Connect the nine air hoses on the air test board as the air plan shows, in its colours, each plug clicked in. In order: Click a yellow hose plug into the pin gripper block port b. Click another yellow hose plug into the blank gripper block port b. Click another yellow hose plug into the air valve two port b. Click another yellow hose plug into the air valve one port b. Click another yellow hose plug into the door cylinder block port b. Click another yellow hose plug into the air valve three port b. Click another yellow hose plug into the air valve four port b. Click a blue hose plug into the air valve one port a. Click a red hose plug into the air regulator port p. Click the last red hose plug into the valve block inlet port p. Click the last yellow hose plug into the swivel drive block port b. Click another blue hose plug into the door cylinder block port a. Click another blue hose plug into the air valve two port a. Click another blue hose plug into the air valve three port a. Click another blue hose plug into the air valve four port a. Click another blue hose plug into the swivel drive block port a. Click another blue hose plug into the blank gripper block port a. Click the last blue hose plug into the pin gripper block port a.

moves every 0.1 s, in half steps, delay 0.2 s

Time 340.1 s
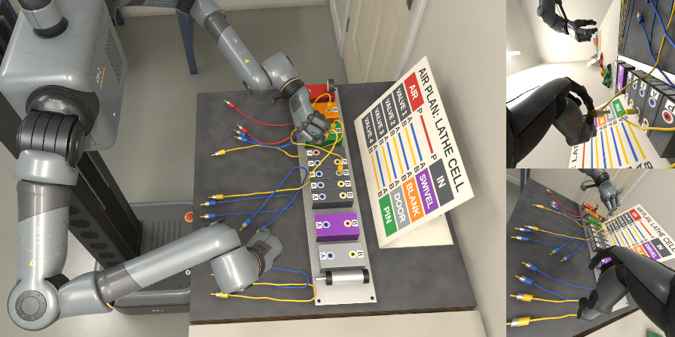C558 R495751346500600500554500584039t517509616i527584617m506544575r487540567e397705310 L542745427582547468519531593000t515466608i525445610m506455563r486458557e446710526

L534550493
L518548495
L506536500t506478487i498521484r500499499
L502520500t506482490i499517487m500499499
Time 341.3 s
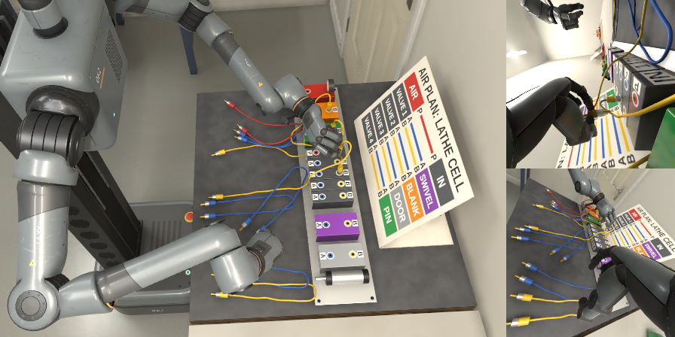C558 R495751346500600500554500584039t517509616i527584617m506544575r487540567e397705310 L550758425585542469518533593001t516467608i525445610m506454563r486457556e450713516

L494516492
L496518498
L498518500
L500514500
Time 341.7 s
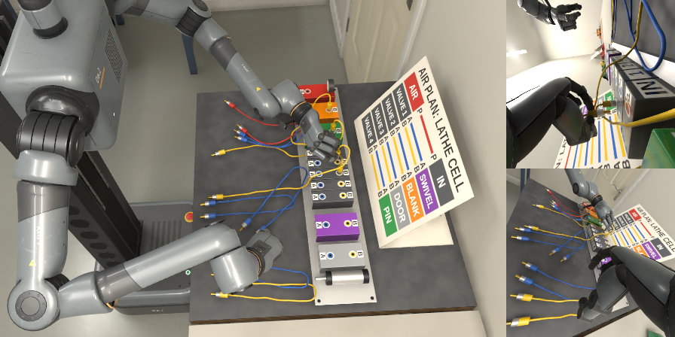C558 R495751346500600500554500584039t517509616i527584617m506544575r487540567e397705310 L549761424586541469517534592001t516467608i525445610m506454563r486457556e448716514

L502512500
L504508502
L508502506
L510500506
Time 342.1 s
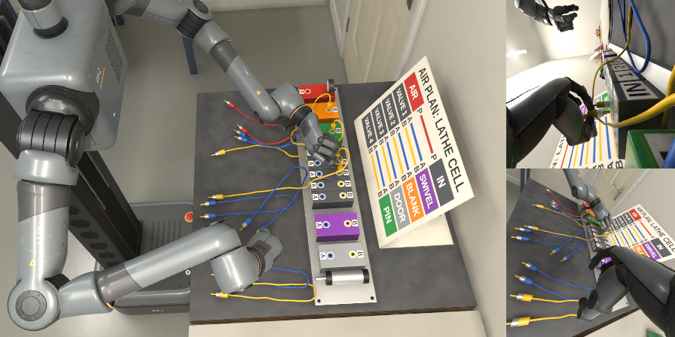C558 R495751346500600500554500584039t517509616i527584617m506544575r487540567e397705310 L549764424586541469517534592001t516467608i525445610m506454563r486457556e449716513

L510500506
L506500504
L502502502
L500506500
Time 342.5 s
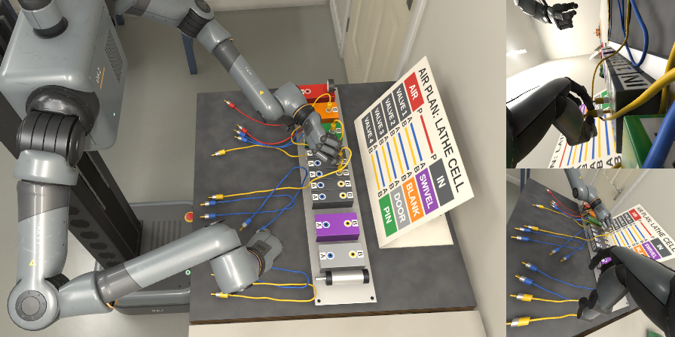C558 R495751346500600500554500584039t517509616i527584617m506544575r487540567e397705310 L551764425585541469517534592001t516467608i525444610m506454563r486457556e450715513

L500508500
L500508500
L500508500t505488494i499512492
Lt505486493i499514490
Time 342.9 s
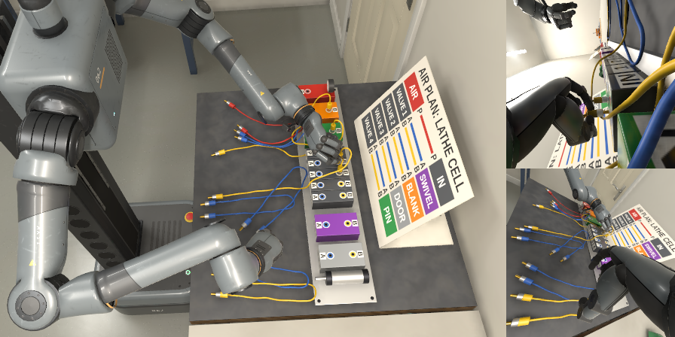C558 R495751346500600500554500584039t517509616i527584617m506544575r487540567e397705310 L551765425586541469517534592001t515467608i525444610m506454563r486457556e451715512

Lt506483491i499516488
Lt506481489i499518486
Lt506479488i498520484
L498508500498502500500t507477486i499522482
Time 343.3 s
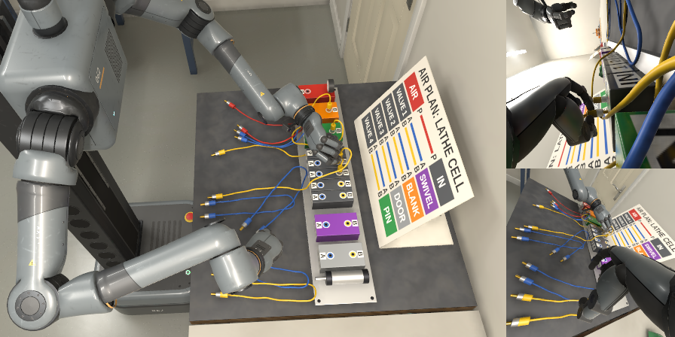C558 R495751346500600500554500584039t517509616i527584617m506544575r487540567e397705310 L551765425586541469517534592001t516467608i525444610m506454563r486457556e451715512

L494514504494502502500
L494522508492500504500
L496530508492500504500
L498534510494500504500
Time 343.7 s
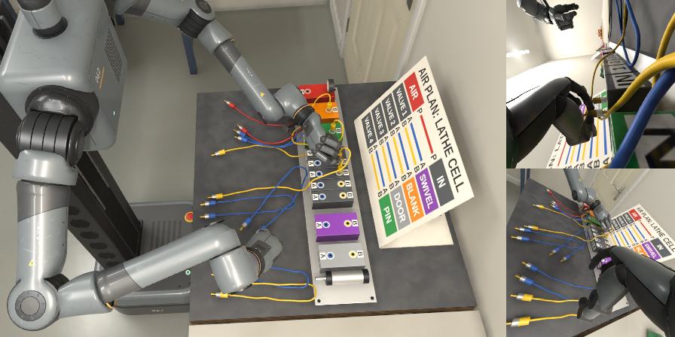C558 R495751346500600500554500584039t517509616i527584617m506544575r487540567e397705310 L551766425585540467518538591000t515466607i525444610m506454563r486457556e451715511

L500542512
L500548514t507479488i498522483
L501550516
L503544516t509479488i498524482
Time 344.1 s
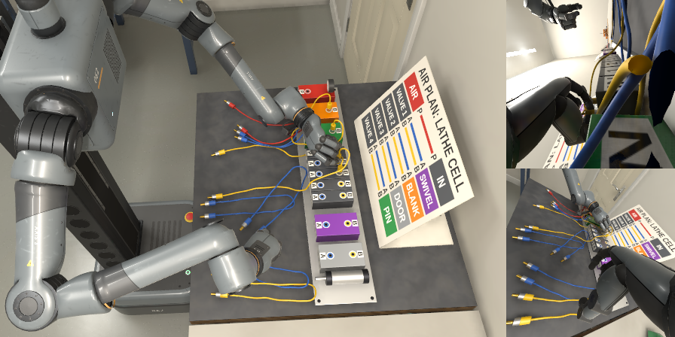C558 R494751345500600500555500584039t517509616i527584617m506544575r487540567e397705310 L550769425585539464518542589000t512463606i525444610m506454563r486457556e452715509

L503540518
R508502504 L501534518504498504500
R508502504 L500522512
L498512506
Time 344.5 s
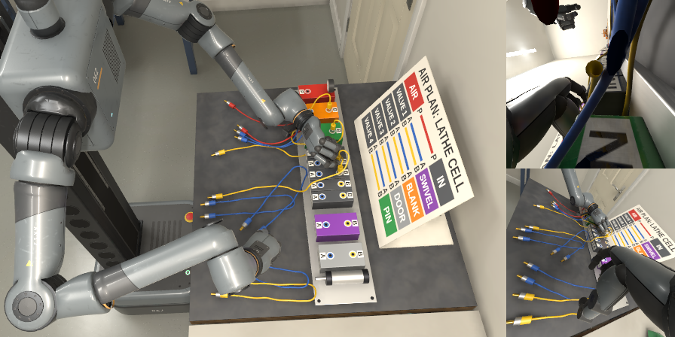C558 R494751345500600500555500584039t517509616i527584617m506544575r487540567e397705310 L550770425585539464518542589000t509461605i525443610m506454563r486457556e452715508

L498506502
L498504500
R500500498 L498504500
R500500498
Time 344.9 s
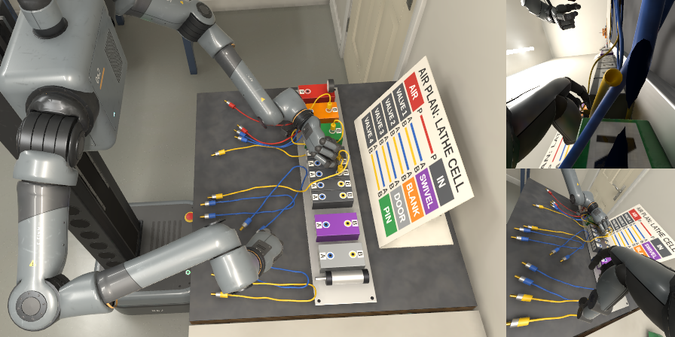C558 R495751346500600500554500584039t517509616i527584617m506544575r487540567e397705310 L550770425585541466517541590000t510462606i525443610m506454563r486457556e451716509

hold
hold
L498504500t510481490i498523484m500501501r500501501
R500500500 Lt508495500i499509495m500501504r500502504
L496502502t502515508i501485505m500502507r500502507
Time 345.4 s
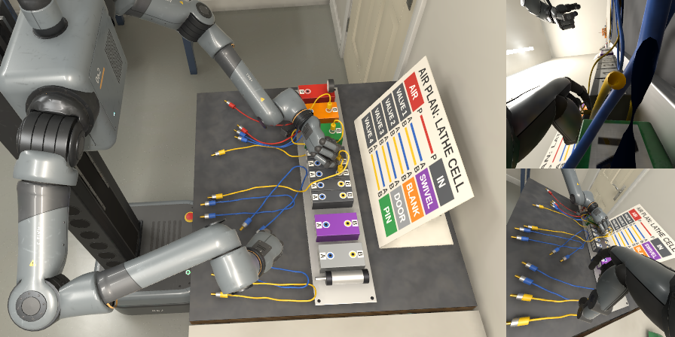C558 R495751346500600500554500584039t517509616i527584617m506544575r487540567e397705310 L550769425585541466517541590000t510462606i525444610m506454563r486457556e451716509

R500500500 Lt505525508i503472506m500502509r500502509
L498498502t505529507i503469505m500501508
L498488502t506525503i501482502m500499505
L494476500500500504500t505514501i501489501
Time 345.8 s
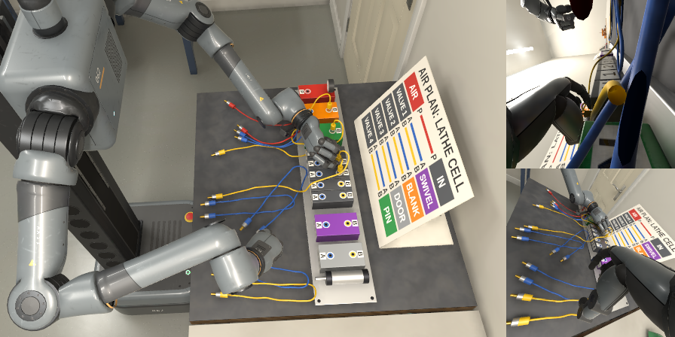C558 R495751346500600500554500584039t517509616i527584617m506544575r487540567e397705310 L550770425584541466517541590020t513479614i526427616m506457571r487459564e450716510

L492464500502500510500t504508500i500493501
L482450501507500520500t501500500i500497501
L468440505509502528500t499496500i500502500
L454440506511502532500t498495500
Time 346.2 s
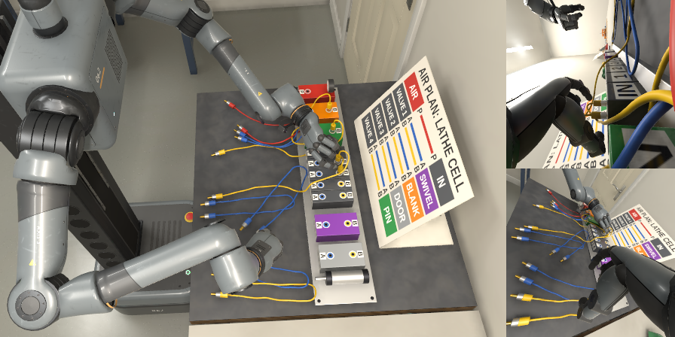C558 R495751345500600500554500584039t517509616i527584617m506544575r487540567e397705310 L548764426582546466515540590046t519497616i527413617m506456575r487460566e449714517

L448446504511502534500i500503500
L446456502511502532500
L448464502511502530500i500501500e501460532
L456474502507502526500e501466524
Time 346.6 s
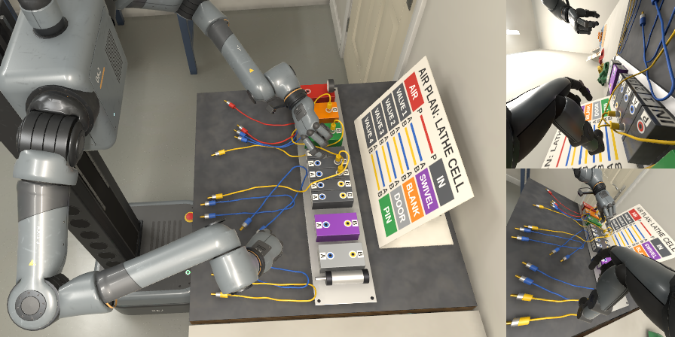C558 R495751346500600500554500584039t517509616i527584617m506544575r487540567e397705310 L537752427568567470507535593040t517492616i527415617m506456575r487460566e448705527

L464482501505502520500
R500500502 L480492503
L494498500
hold
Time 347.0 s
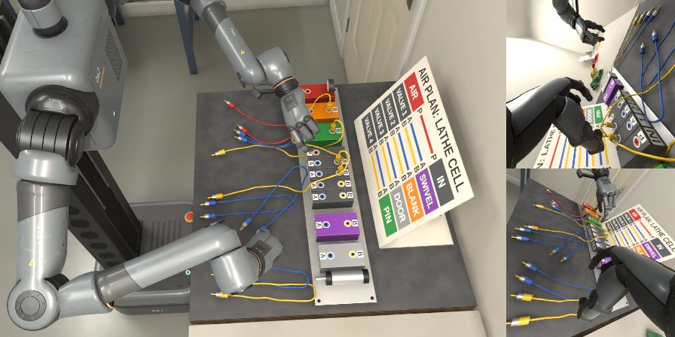C558 R495751346500600500554500584039t517509616i527584617m506544575r487540567e397705310 L528748427556578473503531595039t517492616i527416617m506456575r487460566e448700531

hold
R492506494500496506500 L493496518502496504500
R484514489500490510500 L483490539502492510500
R475522483503484516500 L476486559502490514500
